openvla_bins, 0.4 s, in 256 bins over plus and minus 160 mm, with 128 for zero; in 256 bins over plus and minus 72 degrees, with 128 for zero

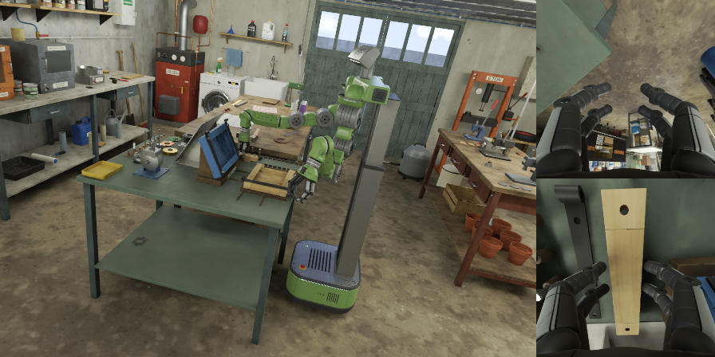R -166 -160 2334, -13 91 39, -23 36 -90, 52, tips 19 -34 147, 18 34 147, -18 33 146, -18 -34 147. L 122 80 1580, -46 89 9, 61 38 -69, 40, tips 19 28 146, 18 -28 146, -18 -28 146, -18 28 146. Base. Camera 833, 14 -91 -39

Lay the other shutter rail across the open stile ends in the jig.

128 129 128 128 128 128 85 128 132 128 128 124 128 128 124 128 128 133 128 128 128 128 128 128 128 80 128 128 128 128 128 128 128 128 128 128 128 128 128 128 128
